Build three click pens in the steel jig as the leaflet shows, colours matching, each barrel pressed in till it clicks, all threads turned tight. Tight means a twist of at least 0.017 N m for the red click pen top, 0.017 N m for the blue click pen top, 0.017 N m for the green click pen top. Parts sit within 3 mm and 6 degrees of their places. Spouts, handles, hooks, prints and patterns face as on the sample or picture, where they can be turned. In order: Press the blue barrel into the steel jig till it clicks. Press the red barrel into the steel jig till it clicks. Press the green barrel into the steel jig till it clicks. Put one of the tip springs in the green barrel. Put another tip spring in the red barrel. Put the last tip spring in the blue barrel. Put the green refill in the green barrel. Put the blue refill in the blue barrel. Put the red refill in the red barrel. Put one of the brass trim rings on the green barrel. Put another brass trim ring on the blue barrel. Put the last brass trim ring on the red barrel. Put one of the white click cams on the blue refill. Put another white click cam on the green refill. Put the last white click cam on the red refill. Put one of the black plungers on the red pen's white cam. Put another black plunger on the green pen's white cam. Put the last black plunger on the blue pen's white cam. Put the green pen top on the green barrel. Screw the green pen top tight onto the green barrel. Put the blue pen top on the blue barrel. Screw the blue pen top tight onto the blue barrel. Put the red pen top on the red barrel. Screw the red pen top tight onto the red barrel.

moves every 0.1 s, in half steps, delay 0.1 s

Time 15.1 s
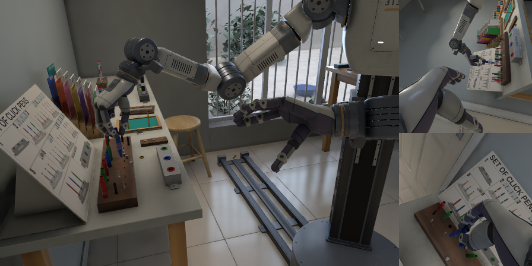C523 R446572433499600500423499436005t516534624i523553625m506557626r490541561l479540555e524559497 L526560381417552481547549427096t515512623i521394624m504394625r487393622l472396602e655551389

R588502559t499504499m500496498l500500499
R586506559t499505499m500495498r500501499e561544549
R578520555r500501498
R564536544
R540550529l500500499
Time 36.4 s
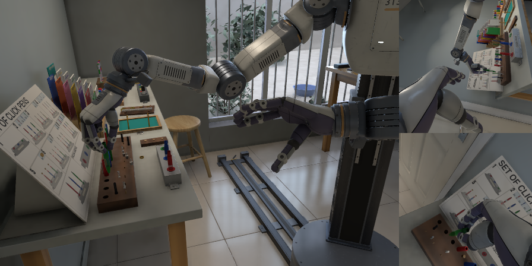C523 R439574421499600500423499436005t515534624i524553625m506556626r490541561l479540555e519553484 L526560381417552481547549427096t515512623i521394624m504394625r487393622l472396602e655551389

R554494592t500505499
R556500594t500506498r499501498l500500499
R556502594l500500499
R556504594m499496498
R557504596
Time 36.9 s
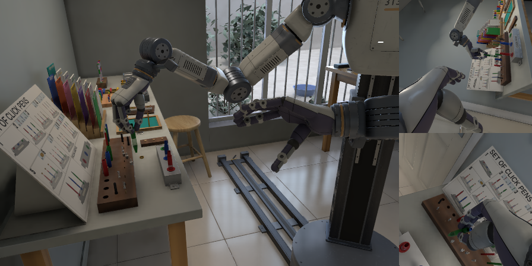C523 R453573444499600500423499436004t515535624i524553625m507556626r490542560l478541554e529563504 L526560381417552481547549427096t515512623i521394624m504394625r487393622l472396602e655551389

R557504596
R554510590
R549522582
R536536562
R521548538
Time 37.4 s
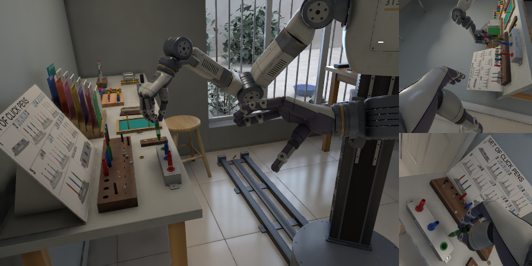C523 R465576463499600500423499436004t515535624i524553625m506556626r490542559l478540554e541569515 L526560381417552481547549427096t515512623i521394624m504394625r487393622l472396602e655551389

R508544515t499503499i500499500
R502526504
Rr500500501l501500501
Rm500497499
hold
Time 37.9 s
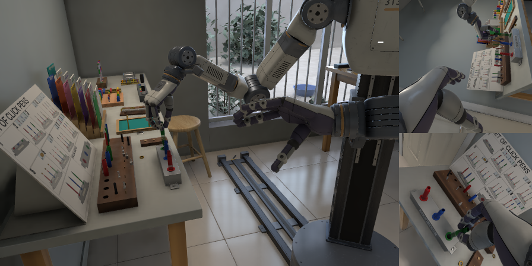C523 R466583466500600500423500436005t515534624i524553625m506556626r490542560l479540555e547572518 L526560381417552481547549427096t515512623i521394624m504394625r487393622l472396602e655551389

Rt500506498m500496498
R500504500501500504500t500510497i499497499m500494497r500500498l500500499
R502508500499500508500l500500498
R504520499r500501497
R502528500501500504500l500501498
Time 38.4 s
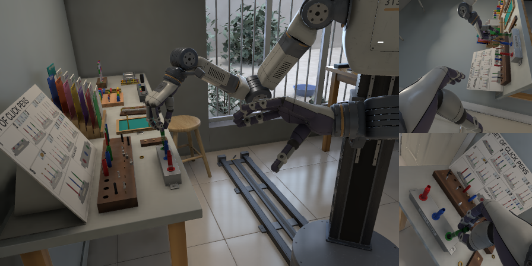C523 R467584466496600500423497436003t515535624i524552625m506556626r490542558l478541553e550574518 L526560381417552481547549427096t515512623i521394624m504394625r487393622l472396602e655551389

R500532502r500501498l500501498
R498530502
R500530502
R500532502t500510497i499497499m499493497r500501499e515510492
R500530502t501512496i499496498
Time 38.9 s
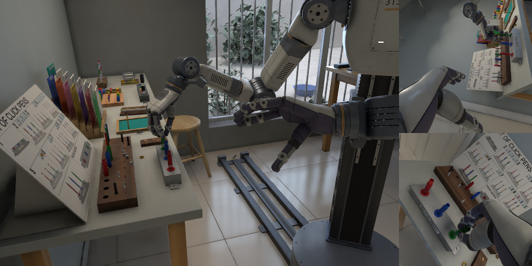C523 R467591467495600500423496436003t515536624i524552625m506555625r490543556l478542551e553575518 L526560381417552481547549427096t515512623i521394624m504394625r487393622l472396602e655551389

R500530500t501513496m500492497
R500526500
R500518500500500498500
Rt500512496m499492496
hold
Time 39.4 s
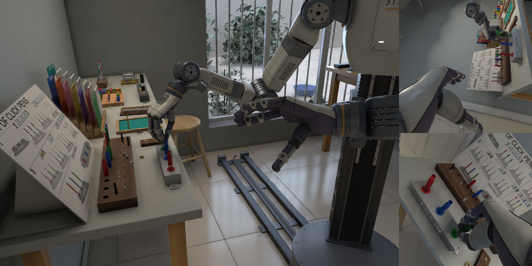C523 R466593467495600500423496436002t515536623i524552625m506555625r490543556l478542551e554576517 L526560381417552481547549427096t515512623i521394624m504394625r487393622l472396602e655551389

hold
R502518502t501517494i498493498m500490495
R504524501t501518493i498493497m500489495
R504530501
R502532500
R502528500
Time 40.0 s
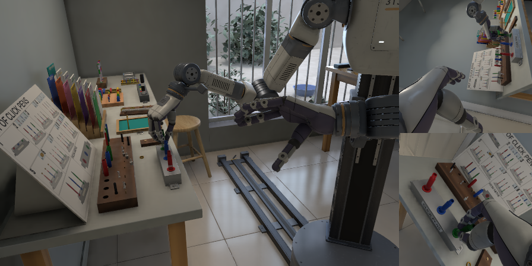C523 R467596467494600499423495436001t516537623i524551624m506555625r490543556l478542551e555577517 L526560381417552481547549427096t515512623i521394624m504394625r487393622l472396602e655551389

R502522500
hold
hold
hold
R502516502t501523491i497491497m499485492
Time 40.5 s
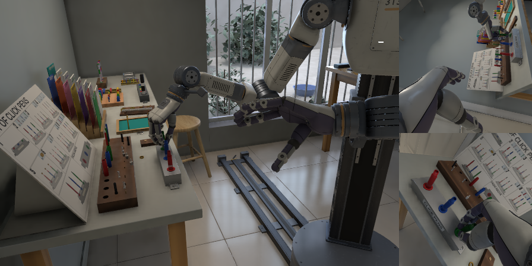C523 R467597467495600500423496436001t515537623i524552624m507555626r490543556l478542551e556577517 L526560381417552481547549427096t515512623i521394624m504394625r487393622l472396602e655551389

R502522502t501524490i497491496
R502526500i497490496
R502526500t503525489m495483491
R502526502
Rt504525489i497493497
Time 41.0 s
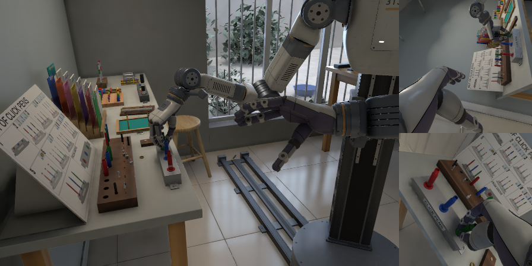C523 R467599467494600499423495436000t513537623i524549624m507556626r490543556l478542551e557577517 L527560381417552481547549427096t515512623i521394624m504394625r487393622l472396602e655551389

Rt506524490m498482490
hold
hold
R500504502
R500492502m498483491
R500492502
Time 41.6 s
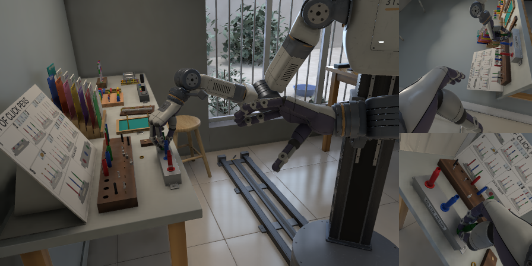C523 R467599467495600500423496436001t514538623i523550624m507557626r490543556l478542551e556577517 L526560381417552481547549427096t515512623i521394624m504394625r487393622l472396602e655551389

R500492502t505521491i498494497
Rt505522490m498481489
Rt506523490i498492497
Rt506524490i498491497m498480489
Rt502512496i499495498m501490495
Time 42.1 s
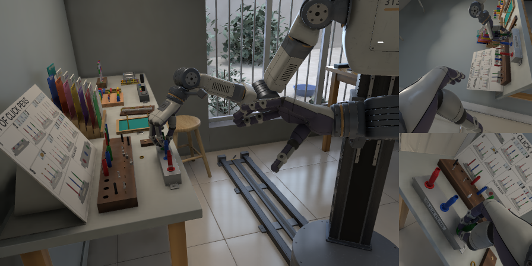C523 R467599467496600500423496436000t516538623i524552625m505555625r490543556l478542551e556577517 L526560381417552481547549427096t515512623i521394624m504394625r487393622l472396602e655551389

Rt498500500i499499499m501501500
Rt498498500i499502499m500503500
Rt499496500i499504500m500505500
R500498500t500491500i501511500m500509499r500499502l500499501
Rt500491500i501513500m500508499r500498506l500499504
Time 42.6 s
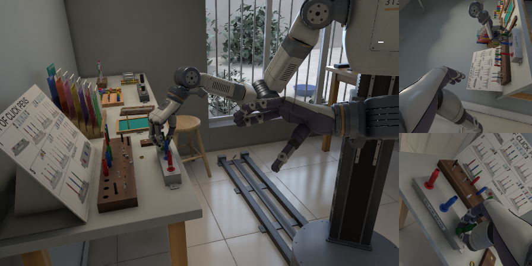C523 R467598467495600500423496436011t514533624i524557625m506562626r490543556l478541551e556577517 L526560381417552481547549427096t515512623i521394624m504394625r487393622l472396602e655551389

Rt501495500i499511500m500505499r500499504l500499503
Rt501499501i499504501m500501500r500497504l501499505
R502488500i499500501m500499500r500498504
R500464500i500498500r500499505l500500503
R500440500m500499500l500500502
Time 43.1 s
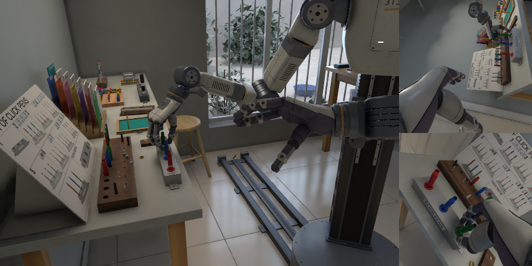C523 R467595467495600500423496436023t515528625i524566626m506566625r490540564l478540557e555576518 L526560381417552481547549427096t515512623i521394624m504394625r487393622l472396602e655551389

R500428500
R500430500
R500442500l501500501
R500462500
R500482500l500499501
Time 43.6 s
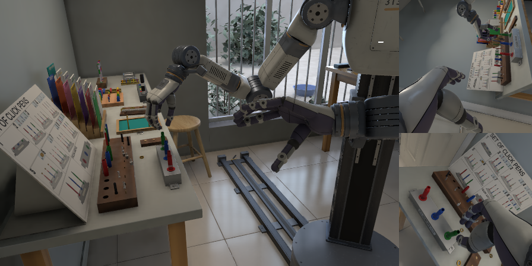C523 R467581467495600500423496436022t515528625i524565625m506566625r490540566l479540559e549573518 L526560381417552481547549427096t515512623i521394624m504394625r487393622l472396602e655551389

hold
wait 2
Rt500496501i500506502m500496498
Rt500484502i498519503m499484486
Rt500470501i497531501m499477466
Rt500466498i494532497m500482460
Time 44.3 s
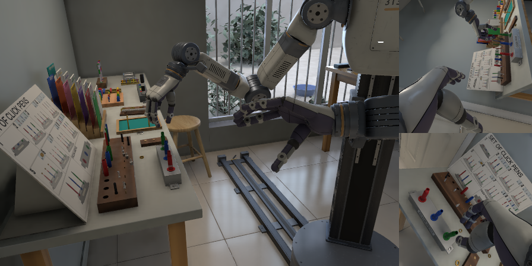C523 R467579467495600500423496436032t515519626i523578628m506554616r490540566l478539560e548572519 L526560381417552481547549427096t515512623i521394624m504394625r487393622l472396602e655551389

Rt500475496i494522496m501493468
Ri495510497
hold
Rm500501496
Rt500499500
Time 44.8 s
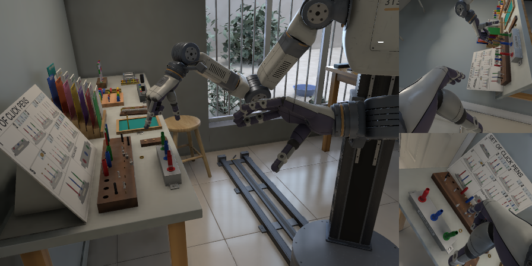C523 R467579467495600500423496436070t515488623i516605624m506542577r490540566l478539560e548572519 L526560381417552481547549427096t515512623i521394624m504394625r487393622l472396602e655551389

hold
Rm500501499
Rt500501500i499499500
R492502499t500512501i499489501
R482506500500504500500t500512501
R474510499500506500500t500515501i500485501
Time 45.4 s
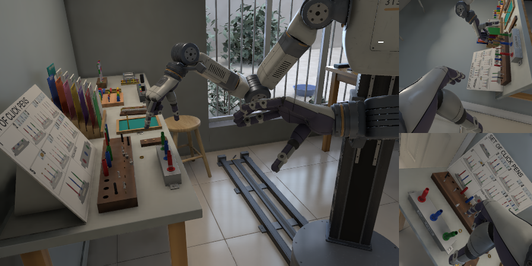C523 R465580467495600500423496437058t515497624i515596625m506544574r490540566l478539560e547572518 L526560381417552481547549427096t515512623i521394624m504394625r487393622l472396602e655551389

R472512500500506498500t500513500i500487500
R470512500500506498500t500513500i500487500
R468512500500508500500t500513500i500488500
R468514500500510500500t500512500i500488500
R466514500500512500500t500510500i500488500
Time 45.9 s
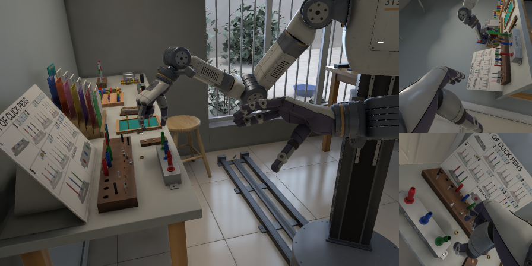C523 R458583467497600500419497442029t515516624i515576625m506544574r490540566l478539560e544571515 L526560381417552481547549427096t515512623i521394624m504394625r487393622l472396602e655551389

R466514500500512498500t500509500i500488500
R466514500500512498500t500509500i501489500
R466514500500512498500t500510500i500495500
R466512500500514500500t500500499i500498500
R468512500500512500500t501504498i501493498m500500499r500500499l501501499
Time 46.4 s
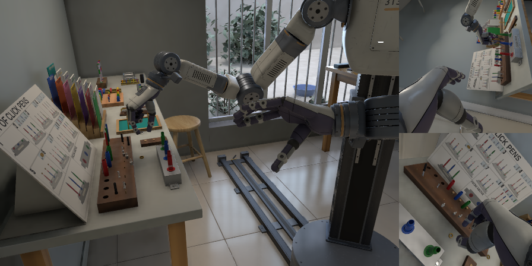C523 R450586467498600500413498450010t515529624i515564626m506544574r490540566l478539560e540570512 L526560381417552481547549427096t515512623i521394624m504394625r487393622l472396602e655551389

R470512500500512500500t500503500i500498500m500499500r500500501l501500500
R468512500500512498500t500505500i500496499m500500499r500500499l501500499
R468514500500512498500t501508499i501494498m500500497r500500497l500500498
R468514500500510500500t500499500i500501500m500500501r499500500l500500501
R470514500500510500500t500502500i500498500m500500501r500500501l500500501
